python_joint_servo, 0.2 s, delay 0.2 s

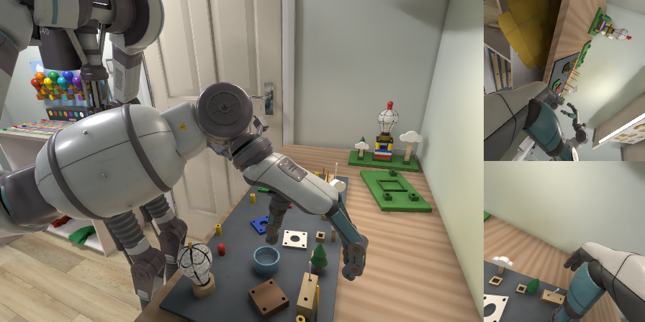R joints 21 44 -20 113 16 -78 50, 635 -357 114, 7 -2 -100, 94 -35 7, 112, tips 21 -10 153, 30 121 155, 6 125 154. L joints -33 19 0 119 128 -44 40, 319 127 146, 30 -72 62, -69 29 66, 119, tips 21 14 152, 30 -130 154, 6 -130 154. Torso joints 564. Base. Camera 632 -689 415, -26 88 -40, 96 25 -7
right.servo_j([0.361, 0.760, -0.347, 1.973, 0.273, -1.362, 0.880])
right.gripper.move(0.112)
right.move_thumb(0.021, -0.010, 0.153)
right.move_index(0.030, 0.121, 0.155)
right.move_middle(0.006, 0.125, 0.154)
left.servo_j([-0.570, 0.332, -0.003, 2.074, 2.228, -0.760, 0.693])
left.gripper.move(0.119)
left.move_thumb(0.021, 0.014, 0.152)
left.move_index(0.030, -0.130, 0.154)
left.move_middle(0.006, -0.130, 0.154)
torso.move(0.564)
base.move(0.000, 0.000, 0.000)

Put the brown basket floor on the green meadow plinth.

right.servo_j([0.335, 0.722, -0.309, 2.027, 0.171, -1.579, 1.076])
right.gripper.move(0.080)
right.move_thumb(0.021, 0.007, 0.153)
right.move_index(0.030, 0.104, 0.155)
right.move_middle(0.006, 0.107, 0.154)
left.move_thumb(0.022, 0.014, 0.152)
